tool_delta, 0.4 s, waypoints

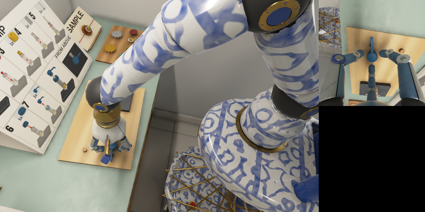R -71 611 267, 0 100 0, -89 0 46, 42, tips 0 -29 147, 25 15 147, -26 14 147. Base. Camera 653, 10 82 56, 99 -12 0

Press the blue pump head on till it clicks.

R500500508500500500482t500510500i493496500m508496500
